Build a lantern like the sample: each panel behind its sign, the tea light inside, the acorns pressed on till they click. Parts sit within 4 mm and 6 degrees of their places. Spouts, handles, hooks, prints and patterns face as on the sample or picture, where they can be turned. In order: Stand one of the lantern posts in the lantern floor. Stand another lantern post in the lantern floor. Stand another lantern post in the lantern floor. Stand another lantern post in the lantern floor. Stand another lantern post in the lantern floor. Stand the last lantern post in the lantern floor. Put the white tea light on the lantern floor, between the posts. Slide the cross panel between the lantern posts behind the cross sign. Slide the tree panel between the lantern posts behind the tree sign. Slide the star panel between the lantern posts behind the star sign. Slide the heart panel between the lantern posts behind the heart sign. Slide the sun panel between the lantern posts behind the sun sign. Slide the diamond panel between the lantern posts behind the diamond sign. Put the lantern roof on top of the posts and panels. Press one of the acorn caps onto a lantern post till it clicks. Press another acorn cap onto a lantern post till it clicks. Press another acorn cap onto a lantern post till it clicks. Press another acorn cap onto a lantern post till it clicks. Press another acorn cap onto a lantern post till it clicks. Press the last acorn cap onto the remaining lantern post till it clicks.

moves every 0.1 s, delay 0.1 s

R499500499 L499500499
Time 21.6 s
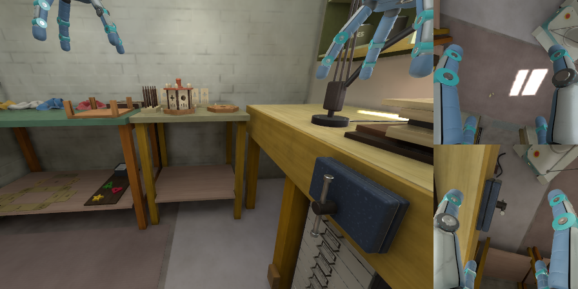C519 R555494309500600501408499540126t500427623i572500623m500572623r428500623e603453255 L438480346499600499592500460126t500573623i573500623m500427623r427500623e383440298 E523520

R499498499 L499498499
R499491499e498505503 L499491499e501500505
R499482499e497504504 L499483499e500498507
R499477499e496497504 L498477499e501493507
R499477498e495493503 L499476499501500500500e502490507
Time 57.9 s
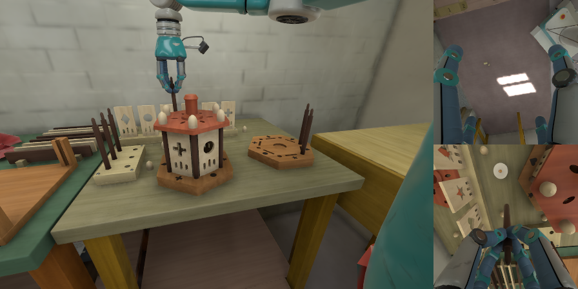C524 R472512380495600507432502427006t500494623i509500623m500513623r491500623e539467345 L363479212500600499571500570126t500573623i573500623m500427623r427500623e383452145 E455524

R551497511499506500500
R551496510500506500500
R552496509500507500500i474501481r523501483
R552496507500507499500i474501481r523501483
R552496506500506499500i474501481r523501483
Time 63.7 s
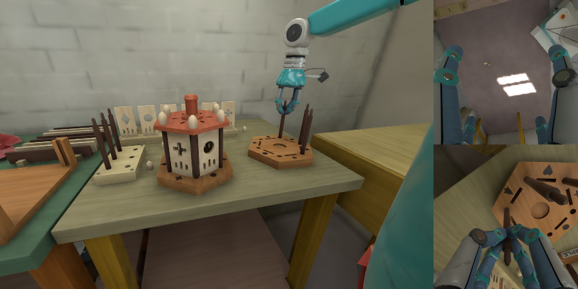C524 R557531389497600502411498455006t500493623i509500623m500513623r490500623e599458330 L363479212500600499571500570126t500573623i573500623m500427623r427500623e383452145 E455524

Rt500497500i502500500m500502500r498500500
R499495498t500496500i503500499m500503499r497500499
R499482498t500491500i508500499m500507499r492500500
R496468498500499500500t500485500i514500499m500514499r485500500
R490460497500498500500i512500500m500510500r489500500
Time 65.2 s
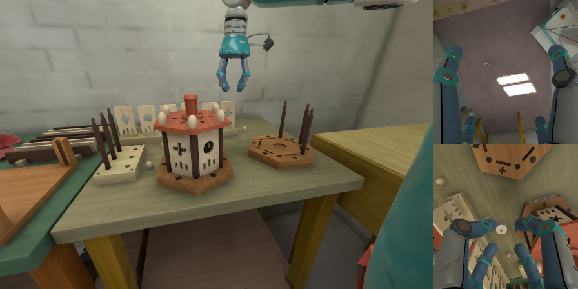C524 R509512378499600501421500438037t500475623i525500623m500526623r475500623e575462342 L363479212500600499571500570126t500573623i573500623m500427623r427500623e383452145 E455524

R449500480500495500500
R449500479500494500500
R450499478500494500500
R450499477500494500500e462501499
R451500476500494500500
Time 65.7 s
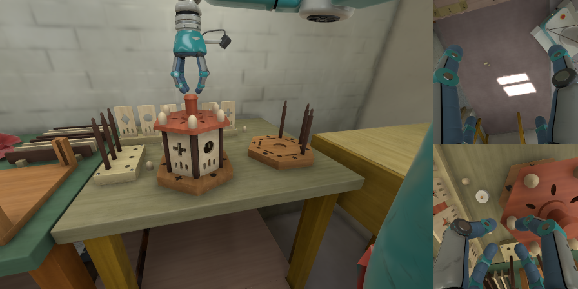C524 R481511367499600500428500430037t500475623i525500623m500526623r475500623e552466346 L363479212500600499571500570126t500573623i573500623m500427623r427500623e383452145 E455524

R451499475500494500500
R451500474500494500500
R451500473501494500500
R452500472501494500500
R453501471500494500500
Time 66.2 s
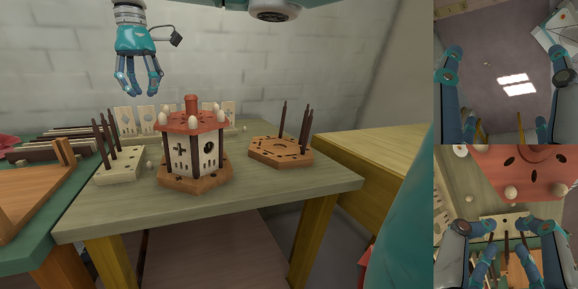C524 R454511354500600500437500422037t500475623i525500623m500526623r475500623e526466341 L363479212500600499571501570126t500573623i573500623m500427623r427500623e383452145 E455524

R455505472500495500500
R457510472500495500500
R467515478500495500500e476504482
R482520487
R494517495
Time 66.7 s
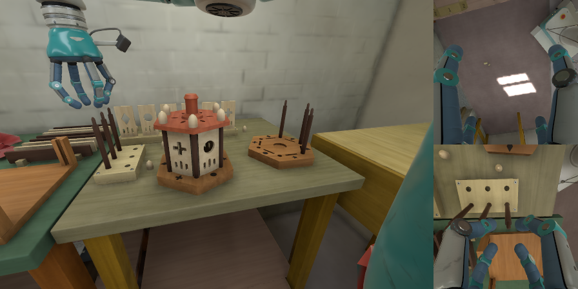C524 R433515341501600500445501417037t500475623i525500623m500526623r475500623e503467329 L363478212500600499571500570126t500573623i573500623m500427623r427500623e383451145 E455524

R499508498500499501500
R500502499
hold
hold
R500509499t500505500i495500500m500496500r504500500
R500517498
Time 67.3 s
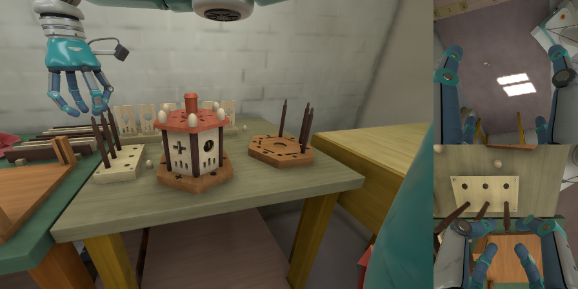C524 R432518340500600500446500416037t500475623i525500623m500526623r475500623e502469328 L363478212500600499571500570126t500573623i573500623m500427623r427500623e383451145 E455524

R499521498t500505500i495500500m500496500r504500500
R499521498t500505500i495500500m500496500r504500500
R500519498t500505500i495500500m500496500r504500500
R500514498t500505500i495500500m500496500r504500500
R499508498t500505500i495500500m500496500r504500500
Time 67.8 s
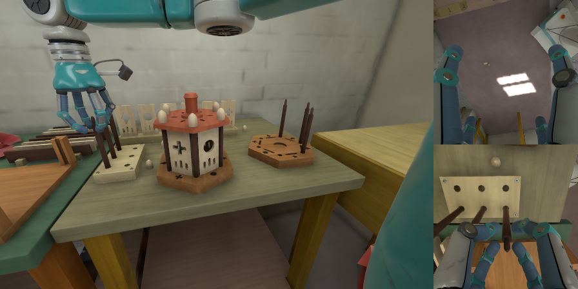C524 R432528340500600500446500416024t500483623i518500623m500521623r481500623e502474328 L363478212500600499571500570126t500573623i573500623m500427623r427500623e383451145 E455524

Rt500505500i495500500m500496500r504500500
Rt500505500i495500500m500496500r504500500
R500500499t500505500i495500500m500496500r505500500
Rt500505500i494500500m500495500r505500500
Rt500505500i494500500m500495500r505500500
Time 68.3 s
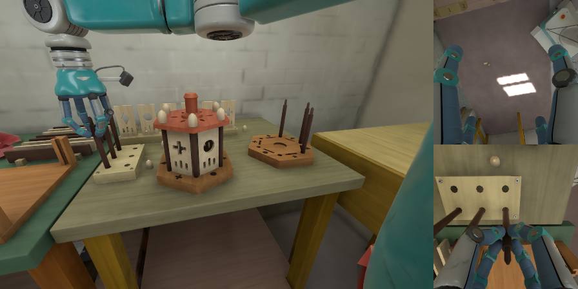C524 R432530340500600500446500416011t500490623i512500624m500515623r486500623e502476328 L363478212500600499571500570126t500573623i573500623m500427623r427500623e383451145 E455524

Rt500500499i499500499m500500499r505500500
Rt500506496i489500494m500490495r509500495
Rt500513491i480500486m500480488r518500488
R499499499t500516490i477500484m500477486r521500485
R499492499t500512493i481500488m500481489r517500489
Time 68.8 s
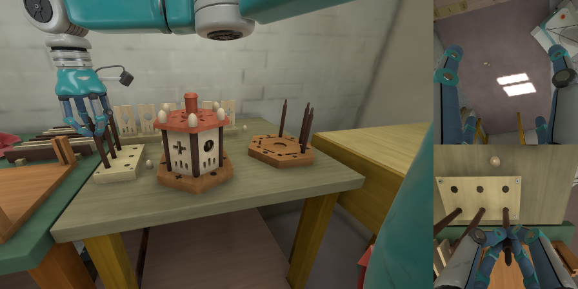C524 R432530340500600500446500416007t500493622i509500623m500513623r490500623e502476328 L363478212500600499571500570126t500573623i573500623m500427623r427500623e383451145 E455524

R500482500t500511494
R502472505500501500500r516500490
R506466511500502499500
R513471524500502500500
R520482537500503500500e519489514
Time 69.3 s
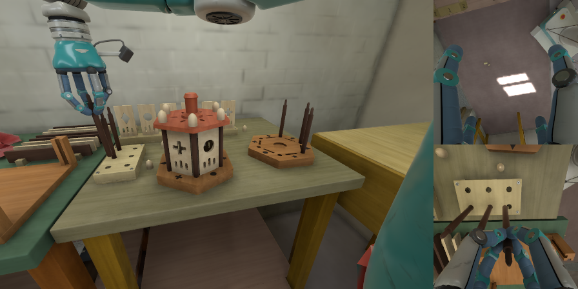C524 R434517344500600500444500417006t500494622i508500623m500513623r490500623e503470328 L363478212500600499571500570126t500573623i573500623m500427623r427500623e383451145 E455524

R526490542499503500500e521491516
R528493541499503500500
R530496539500503500500
R533496538500503500500
R536496536500503499500
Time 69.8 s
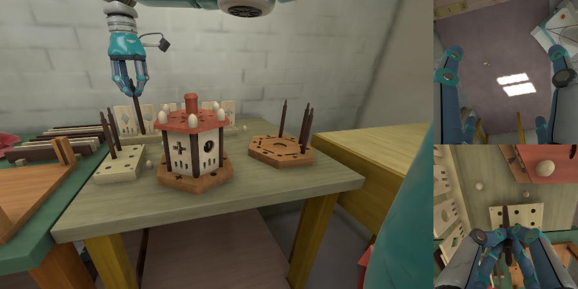C524 R449512366500600499440499420006t500494622i508500623m500513623r490500623e512466335 L363478212500600499571500570126t500573623i573500623m500427623r427500623e383452145 E455524

R538496533500503499500
R540497530500503500500
R543497527500503500500
R546496522500503500500e539497514
R547496518499503500500e543497511
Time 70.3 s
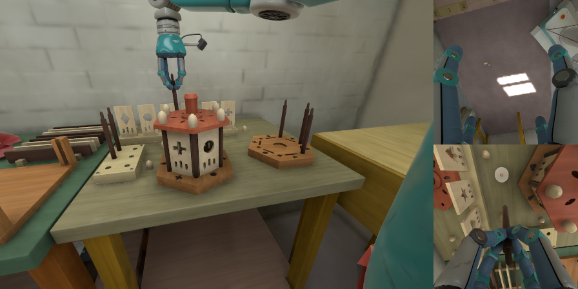C524 R472511384501600498435499424006t500494622i508500623m500513623r490500623e527466341 L363478212500600499571500570126t500573623i573500623m500427623r427500623e383452145 E455524

R549496514499503500500e545497509
R550497511i482501489r517501490
R550497506500503499500
R550496502499503499500i482501489r517501490
R551496499499503500500i482501489r517501490
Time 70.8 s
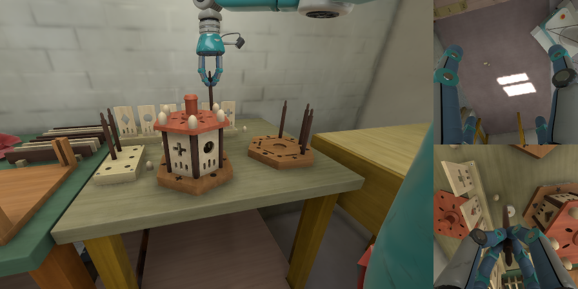C524 R499509391501600497431498428006t500494622i508500623m500513623r490500623e551464346 L363479212500600499571500570126t500573623i573500623m500427623r427500623e383452145 E455524

R551496496499503500500i482501489r517501490
R551497492499503500500i482501489r517501490
R550500490500503499500t500510494i482501489r517501490
R547505488500503499500i482501489r517501490
R541511488499502500500i482502489r517502490
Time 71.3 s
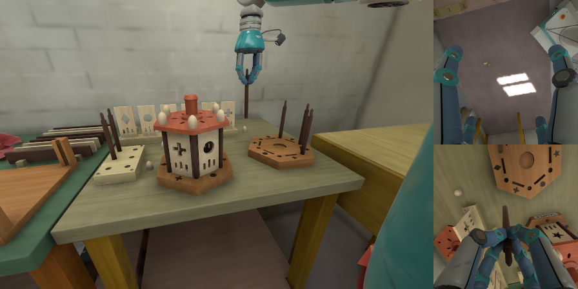C524 R527508388501600496427498432006t500494622i509500623m500513623r490500623e577461341 L363479212500600499571500570126t500573623i573500623m500427623r427500623e383452145 E455524

R526516491499502500500i482502489r517502490
R511518496i482502489r517502490
R502512498i482502489r517502490
Ri482502489r517502490
R500500498i482502489r517502490
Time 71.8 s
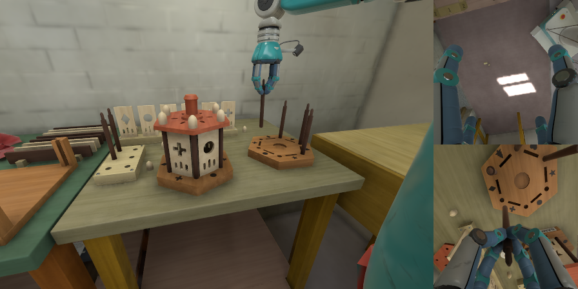C524 R537515385501600495425497433006t500494622i509500623m500513623r490500623e588460336 L363479212500600499571500570126t500573623i573500623m500427623r427500623e383452145 E455524

Ri482502489r517502490
R500502499i482502489r517502490
R503509500501500502500i482502489r517502490
R506517501502500503500i482502489r517502490
R506521500502500502500i482502489m501480488r517502489e506501497
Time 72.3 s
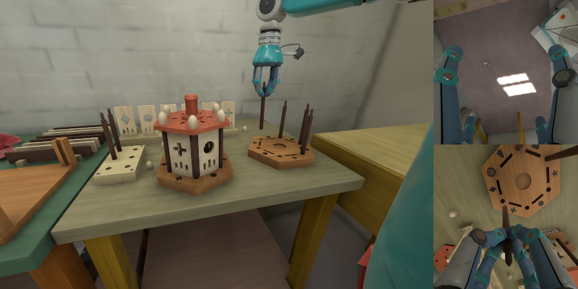C524 R538518386499600496426497433006t500494622i509500623m500513623r490500623e589460336 L363479212500600499571500570126t500573623i573500623m500427623r427500623e383452145 E455524

R503522500501500501500i482502489m501480488r517502489
R501517499i482502489m501480488r517502489
R500512499i482502489m501480489r517502490
R500509499i482502489m501480489r517502490
R500508498i482502489m501480489r517502490
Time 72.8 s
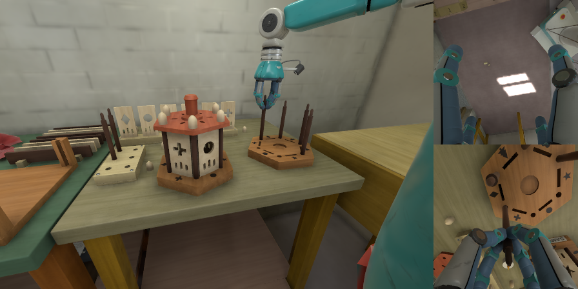C524 R539527386498600497426496433006t500494622i509500623m500513623r490500623e590462336 L363479212500600499571500570126t500573623i573500623m500427623r427500623e383452145 E455524

R500510498i482502489m501480488r517502489
R500514498500500500500t500512493i480502487m501478487r519502488
R500516498t500513492i478502485m501476485r521502486
R500515498t500515490i476502482m501474482r523502483
R500511498i476502483m501474482r523502484
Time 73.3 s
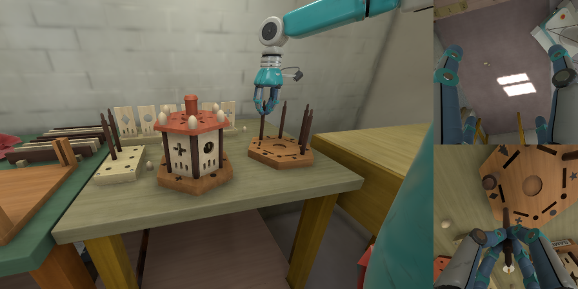C524 R539532386497600498426496433006t500494622i508500623m500513623r490500622e590463336 L363479212500600499571500570126t500573623i573500623m500427623r427500623e383452145 E455524

Ri476502483m501474483r523502484
Ri476502484m501475483r523502484
Ri476503484m501474483r523503484
Ri476503484m501474483r523503484
R501507497i476503483m501474483r523503484
Ri476503483m501474483r523503484
Ri476503483m501474483r523503484
Ri476503483m501474483r523503484
Ri476503483m501474483r523503484
Ri476503483m501474483r523503484
Rt500511493i481502488m501480488r518502489
R500504498t500504498i493501497m500493497r506501497
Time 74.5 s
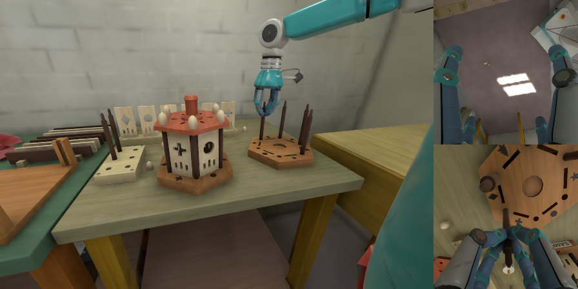C524 R539532386497600498426496433006t500494622i508500623m500513622r490500622e590463336 L363479212500600499571500570126t500573623i573500623m500427623r427500623e383452145 E455524

R500502498t500499500i501500500m500501500r499500500
Rt500498500i502500500m500502500r498500500
R500500498t500497500i503500500m500503500r497500500
R499490498t500496500i504500500m500503500r496500500
R498477498t500486500i513500500m500512500r487500500
R496465497t500485501i513500500
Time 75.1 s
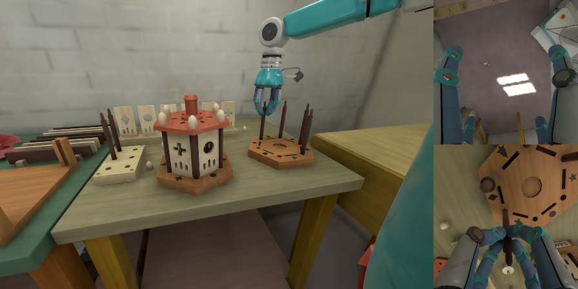C524 R540530386497600497426496433013t500490622i512500623m500517623r487500622e590463336 L363479212500600499571500570126t500573623i573500623m500427623r427500623e383452145 E455524

R491459495500499500500i511500500m500507500
R475467491500498500500m500501500
R459480486501497500500t500498500r498500501
R451491484501497500500e475503512
R450495483501497500500
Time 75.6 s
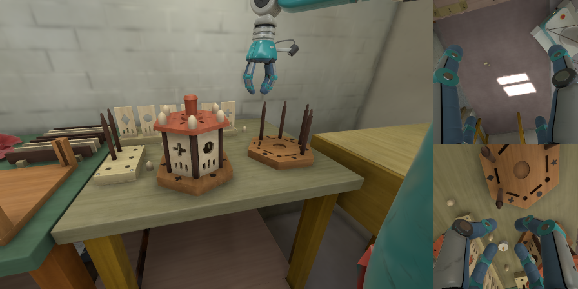C524 R529513383497600498428497431037t500476623i525500623m500526623r475500623e586460338 L363479212500600499571500570126t500573623i573500623m500427623r427500623e383452145 E455524

R450497483501496500500
R451499483501496500500
R450500483500497500500
R450500483501497500500
R450499483501497501500
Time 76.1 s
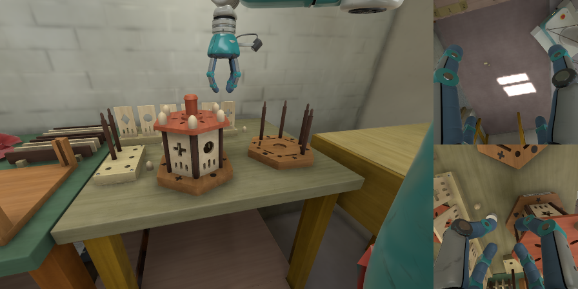C524 R502512374498600499432498427036t500475623i525500623m500525623r474500623e568463344 L363479212500600499571500570126t500573623i573500623m500427623r427500623e383452145 E455524

R450499483501497501500
R451500483501497500500
R451500483501497500500e459502498
R450499483501497500500e458500495
R450499483501497501500e458501493
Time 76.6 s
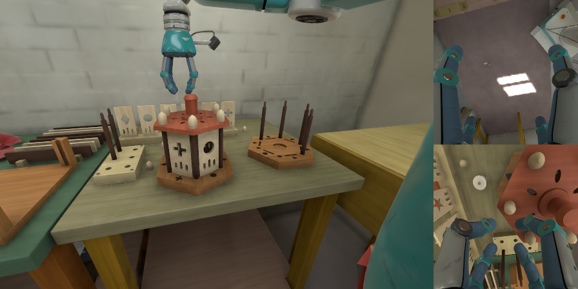C524 R474511366498600500437499423036t500475623i525500623m500525623r474500623e544466345 L363479212500600499571500570126t500573623i573500623m500427623r427500623e383452145 E455524

R451500483501497501500e458501490
R451500483501496500500e457501485
R450500483501496500500e455499481
R451503483501497500500
R454508484501497501500
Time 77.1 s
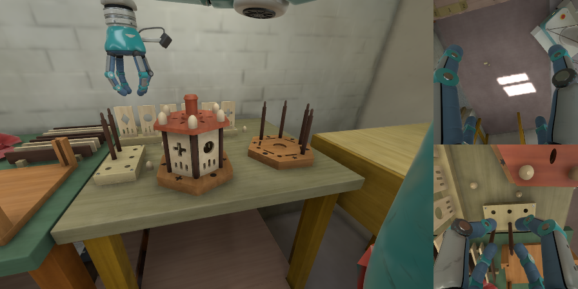C524 R447511357498600501442500419036t500475623i525500623m500525623r474500623e516465337 L363479212500600499571501570126t500573623i573500623m500427623r427500623e383452145 E455524

R459513486501497501500
R474517492
R488519496
R497513500
hold
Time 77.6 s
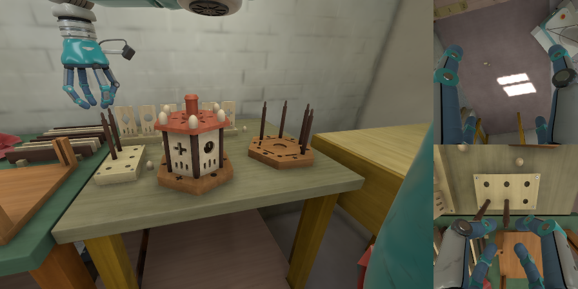C524 R429518352497600502445500416036t500475623i525500623m500525623r474500623e497469323 L363479212500600499571500570126t500573623i573500623m500427623r427500623e383452145 E455524

hold
R500500498
hold
hold
R499508499t500504500i496500500m500496500r505500500
